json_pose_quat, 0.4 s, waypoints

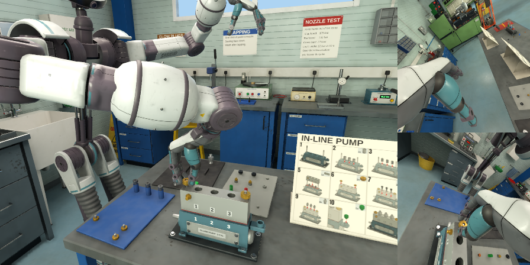R 598 -251 189, 0 0 -100, -95 32 0, 15, tips 21 37 154, 34 72 155, 8 73 155. L 637 370 631, -1 0 -100, -96 -27 1, 119, tips 21 14 152, 30 -130 154, 6 -130 154. Base. Camera 873 -817 540, -36 88 -32, 93 37 -3
{"right": {"position": [0.598, -0.251, 0.189], "rotation": [0.000, 0.583, -0.812, 0.001], "gripper": 0.015, "thumb": [0.021, 0.037, 0.154], "index": [0.034, 0.072, 0.155], "middle": [0.008, 0.073, 0.155]}, "left": {"position": [0.637, 0.370, 0.631], "rotation": [0.002, 0.798, -0.603, -0.004], "gripper": 0.119, "thumb": [0.021, 0.014, 0.152], "index": [0.030, -0.130, 0.154], "middle": [0.006, -0.130, 0.154]}, "base": [0.000, 0.000, 0.000]}

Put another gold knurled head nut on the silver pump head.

{"right": {"position": [0.597, -0.250, 0.184], "rotation": [0.000, 0.583, -0.812, 0.000], "gripper": 0.000, "thumb": [0.023, 0.056, 0.148], "index": [0.032, 0.063, 0.152], "middle": [0.008, 0.065, 0.151]}, "left": {"position": [0.637, 0.370, 0.632]}}
